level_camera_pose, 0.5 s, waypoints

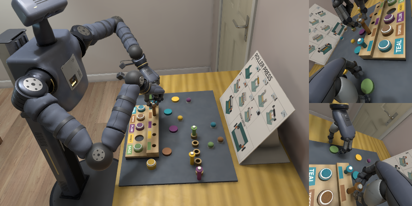R -71 738 946, 0 100 0, 63 0 77, 17, tips 15 32 124, 24 63 125, 6 64 125, -10 43 56, -22 41 51. L -92 806 1131, 0 100 0, -66 0 75, 47, tips 15 -15 125, 24 -77 125, 6 -78 126, -10 -40 66, -21 -39 59. Base. Camera 848, -5 61 79, 100 9 0
R482685487500600500563500577017t500500500i500500500m500500500r500500500l500500500 L477702533500600500434500575047t500500500i500500500m500500500r500500500l500500500 B500500500

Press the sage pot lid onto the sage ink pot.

R482686486502600502563497577002t501518494i498489496m500490496l501499501 Lm500500499
